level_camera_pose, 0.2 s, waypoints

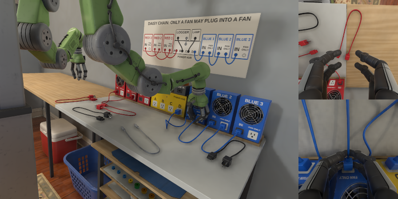R 273 299 824, 18 96 22, -77 -1 64, 0, tips 18 -5 146, 18 4 147, -18 16 146, -18 -17 145. L -440 187 1118, 5 100 7, -76 0 66, 34, tips 18 25 147, 18 -25 147, -18 -25 147, -18 25 147. Base. Camera 344, 2 26 97, 100 -9 0
R568575456518596522423499564000t500500500i500500500m500500500r500500500 L390547529505600507424500566034t500500500i500500500m500500500r500500500 B500500500

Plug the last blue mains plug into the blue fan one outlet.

R569574458518596522423500564000t500527481i500460469m500460475r500539476 L390547530505600507424499566034t500500501
